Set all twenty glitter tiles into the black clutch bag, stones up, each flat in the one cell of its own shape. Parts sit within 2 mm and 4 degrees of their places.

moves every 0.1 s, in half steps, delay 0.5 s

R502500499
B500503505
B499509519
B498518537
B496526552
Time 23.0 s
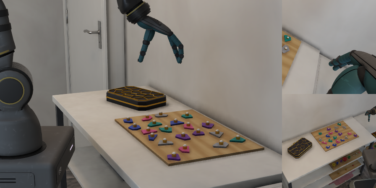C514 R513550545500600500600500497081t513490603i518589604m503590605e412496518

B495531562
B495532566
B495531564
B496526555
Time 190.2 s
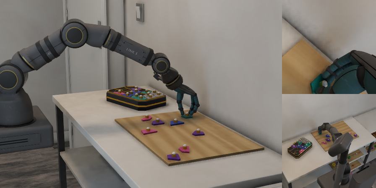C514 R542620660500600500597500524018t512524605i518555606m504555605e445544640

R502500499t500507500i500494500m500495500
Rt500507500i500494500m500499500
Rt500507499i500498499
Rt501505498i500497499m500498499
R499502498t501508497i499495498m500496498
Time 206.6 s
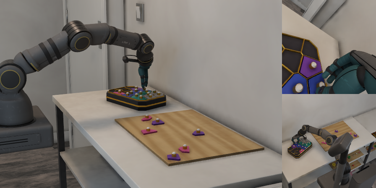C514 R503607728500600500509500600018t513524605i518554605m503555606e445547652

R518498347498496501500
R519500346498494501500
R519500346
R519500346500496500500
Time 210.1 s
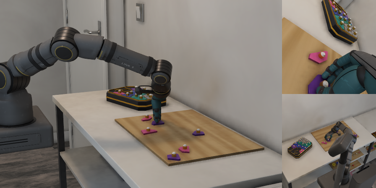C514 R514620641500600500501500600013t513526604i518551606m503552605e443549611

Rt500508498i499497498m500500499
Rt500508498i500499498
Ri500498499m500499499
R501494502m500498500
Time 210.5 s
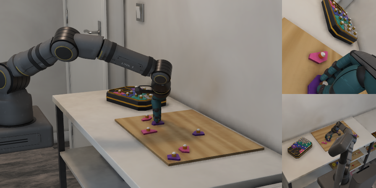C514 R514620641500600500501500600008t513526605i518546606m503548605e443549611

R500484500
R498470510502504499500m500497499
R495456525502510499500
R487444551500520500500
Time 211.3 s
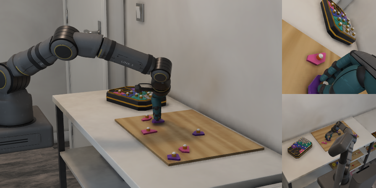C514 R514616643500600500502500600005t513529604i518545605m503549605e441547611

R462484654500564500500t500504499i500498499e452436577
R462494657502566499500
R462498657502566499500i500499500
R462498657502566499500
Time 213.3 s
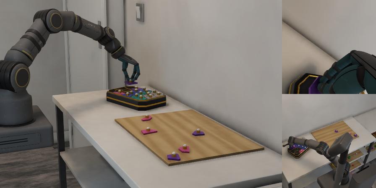C514 R489606745500600500600500509002t514530604i517541604m504548605e416539680

hold
hold
hold
R502496496
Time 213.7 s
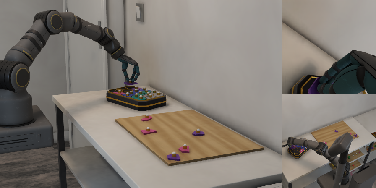C514 R489607745500600500600500508004t513529605i517542605m504548605e416539681

hold
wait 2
R504502502500510500500
R508504504500518500500
R508510504500520500500
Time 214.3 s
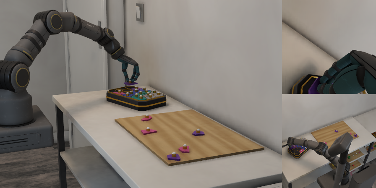C514 R489606745500600500600500508004t513529605i517542604m504548605e416539680

R507516502500514500500
R503518500500508500500
R503520500
R500518500
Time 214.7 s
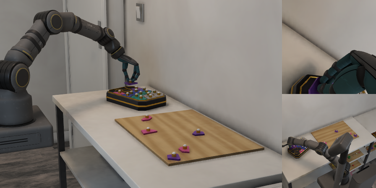C514 R490606745500600500600500506004t513529605i517542604m504548605e416539681

R502516499
R500510497
R500506497
hold
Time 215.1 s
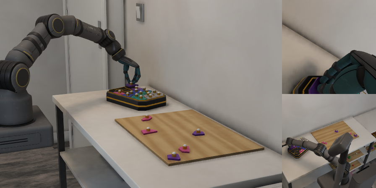C514 R490609745500600500600500497004t513529605i517542604m504548605e417543684

hold
hold
Rt499504499i500499500
R502502499500498500500t499506498i500498499m500496498
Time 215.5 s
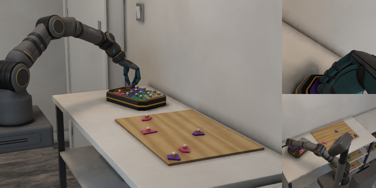C514 R490611746500600500600500497004t513529605i517542604m504548605e417544684

R502502499500494500500
R501502502
R500502500500500500500
R500502500500508500500
R499500498501514502500
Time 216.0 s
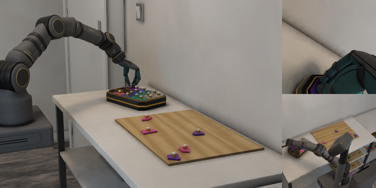C514 R490612746500600500600500497003t513529605i517542604m504548605e417544684

R500500497501510502500
R500500497500500500500
R502500499500494500500t499503499i500501501m500497499
Rt499502499
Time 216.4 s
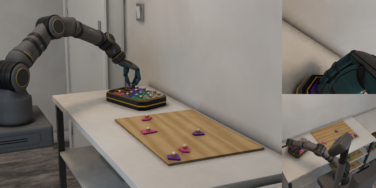C514 R490612746501600500600499499002t513530604i517541603m503547605e417544684

hold
hold
hold
hold
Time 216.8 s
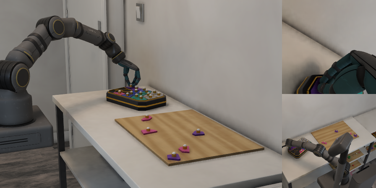C514 R490612746500600500600500496002t513530604i517541604m503548605e417545684

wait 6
Rt499502500m500499500
R500498497t500501500
Rt500499500i500501500m500501500
Rt500498500i500502500m500502500
Rt500498500i500503500m500502500
R502496499t500497500i500504500m500503500
R502484499t500496500i500504500m500505500
R502468496t500498500
R507458484i500507501
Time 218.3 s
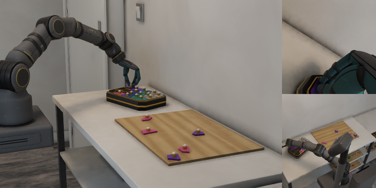C514 R490612746500600500600500497004t514528604i517542604m503548605e417544684

R515458465i500507501
R527470435500498500500t499500500
R540482409500496500500
R549492383500494500500
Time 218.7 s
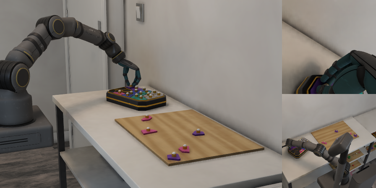C514 R490611746500600500600500497012t513525604i517546604m503552605e417544684

R556498365498494501500i500501500
R560498354498494501500
R561498350500494500500
R563498349500494500500
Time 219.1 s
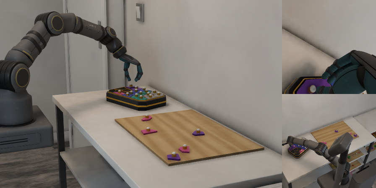C514 R493605739500600500600500497017t513524604i517553605m503554605e417537679

R563500349500494500500
R563500349500494500500
R561500350500494500500
R561498350500494500500
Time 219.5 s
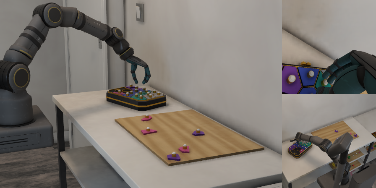C514 R501604721500600500600500501017t513524604i517554605m503554605e418531671

R561498350500494500500
R561498350500494500500
R561500350500494500500
R561500350500494500500
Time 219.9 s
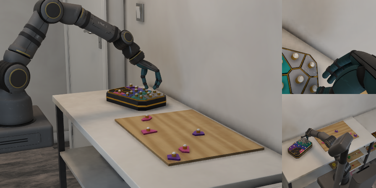C514 R513604693500600500600500505017t512524604i517554605m503554605e422526657

R564498350500494500500
R563500349500494500500
R561502350500492500500
R561516350
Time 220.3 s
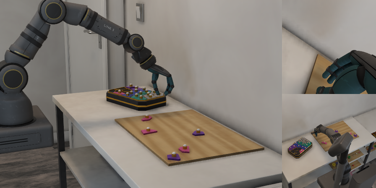C514 R523604669500600500600500508017t512524604i517554605m503554605e428526645

R561530353502494499500
R556540365500494497500
R548540384
R533534414499496498500
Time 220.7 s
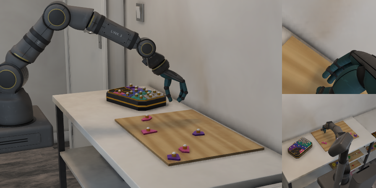C514 R533604645499600500599501512017t512524604i517554605m503554605e435531632

R523528440
R512518467
R506508485
hold
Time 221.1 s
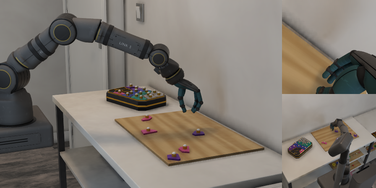C514 R543609621500600500599500516017t512524604i517554605m503554605e443543619

hold
hold
hold
hold
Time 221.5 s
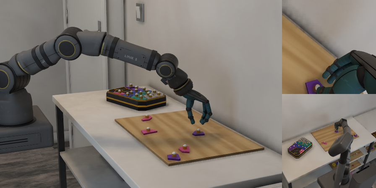C514 R547613611500600500599500517017t512524604i517554605m503554605e446550616

R501500504
hold
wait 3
R498512501
R497524500
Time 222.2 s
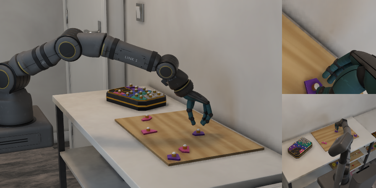C514 R547613612500600500599500517017t512524604i517554605m503554605e446550616

R497532500
R500530500
R500522500
R500516500
hold
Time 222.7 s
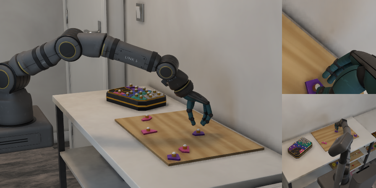C514 R547615612500600500599500517017t512524604i517554605m503554605e446550616

hold
hold
hold
hold
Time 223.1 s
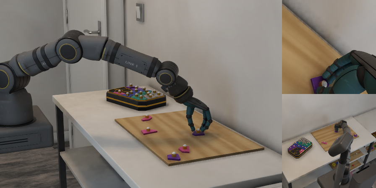C514 R547619612500600500599500517017t512524604i517554605m503554605e446552616

hold
Ri501500500
hold
R500502500
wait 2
Rt500505500i500496500m500496500
hold
Ri499495500
Rt500505500i499495500m500496500
Rt500505500i500497500m500501500
Rt500505500i500501500
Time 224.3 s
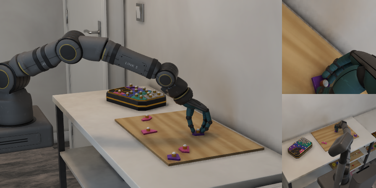C514 R546620612500600500599500517017t512524604i518554605m503554605e446552616

Rt500502499i500498499m501500500
Rt501505498i499495498m501497499
R502502499t501507497i499492498
Rm500497499
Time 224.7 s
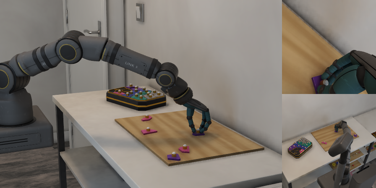C514 R546620612500600500599500517009t512528605i518550606m503550605e447552616

R500496500i500494498
R500488500
R496472508500502500500t500506499i500496499
R489456522500506500500t500505499i500497499
R477442544500512500500
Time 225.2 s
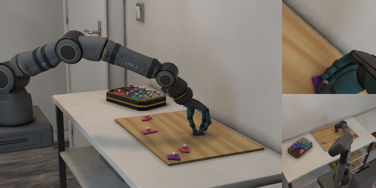C514 R547620612500600500599500517007t513530604i517549605m504550605e447552616

R461434570500520500500
R447436594500528500500
R438448614500534500500
R431466628501538502500t501506498
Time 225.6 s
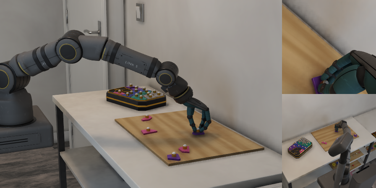C514 R546618612500600500599500516007t513530604i518548605m503550605e446550616

R428482633501540502500t501507498i499496499
R426492634501540502500
R426496634500540500500
R427498636500540500500e444482596
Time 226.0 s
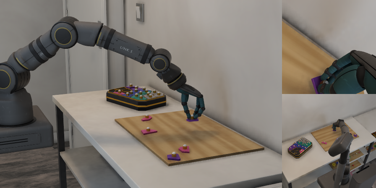C514 R540608624500600500600500505007t512530605i518548605m503550605e438535627

R427498636498542501500i500495498e450492587
R427498636498542501500
R427498636498542501500
R427500636500540500500
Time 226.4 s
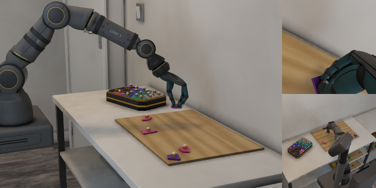C514 R528605645500600501599500483006t513530604i518548606m503550605e428527646

R426500634500540500500
R426500634500540500500
R426500634498540501500t501506498i499497499
R427500636498540501500
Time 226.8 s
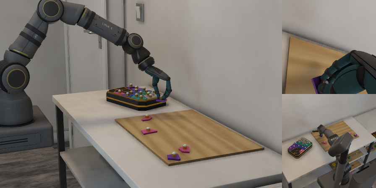C514 R516604668500600501592501460006t513530604i518548605m503550605e420526659

R427500636498540501500t501507498i499496499
R431500628500538500500
R437502613500534500500
R451508589500528500500
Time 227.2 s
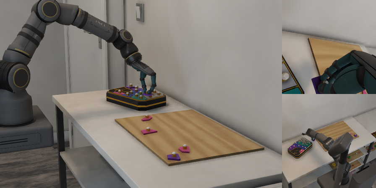C514 R504604690500600501580500441006t513530604i518548605m503550605e416530670

R463514563501520502500
R477514539501512502500
R489510519t501504499i500497499
hold
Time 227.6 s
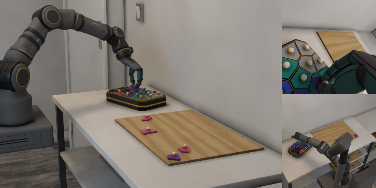C514 R492604712500600500565500424006t513530604i517548606m503550605e415540681

hold
hold
hold
hold
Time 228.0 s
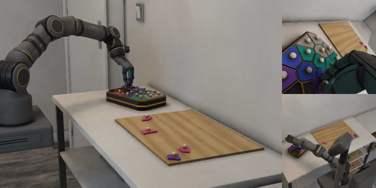C514 R486606723500600500556500417006t513530604i517548606m503550605e416547686

R502498496
R502496496
hold
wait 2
R503508497500502500500
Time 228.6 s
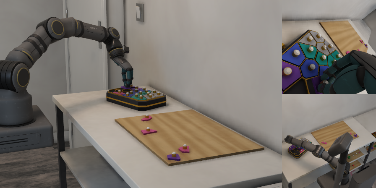C514 R486607723500600500556500417007t513530605i518548606m503550605e416547686

R503516497500504500500
R503522497
R503520497
R503518497
R500516497
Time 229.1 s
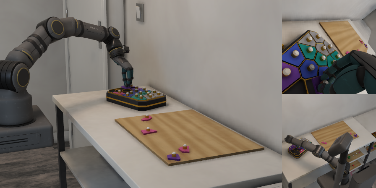C514 R486606723500600500556500417007t513530605i518548606m503550605e416547686

R502512499
hold
R502504499
hold
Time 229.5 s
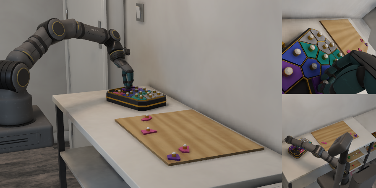C514 R486610723500600500554500416007t513530605i518548606m503550605e417548687

hold
hold
R500498497t500504499i500498499m500499500
R500496497t500501500i500499500
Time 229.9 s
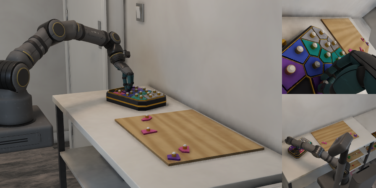C514 R486612723500600500554500416007t513530605i518548606m503550605e417549687

Rt500499500i500501500m500501500
Rt500499500i500501500m500501500
Rt500498500i500502500m500502500
R502496499t500497500i500503500m500503500
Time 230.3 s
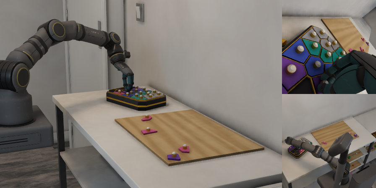C514 R486612723500600500554500416007t513530605i518548606m503550605e417549687

R502484499t500496500i500504500m500504500
R502468496i500504500m500503500
R503458482m500501500
R508458462
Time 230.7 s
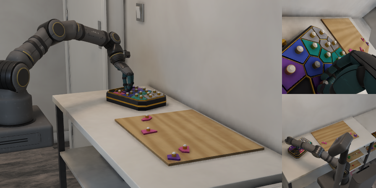C514 R486612723500600500554500416009t513528605i518549606m503551605e417549687

R516470433
R523484407
R527494381
R530498362
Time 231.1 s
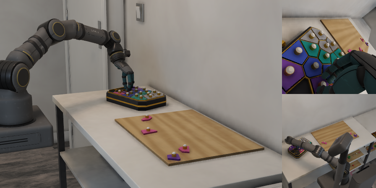C514 R486609723500600500554500416017t513525605i518554606m503554605e417547686

R533498350500498500500
R533500347
R535500346
R535500346
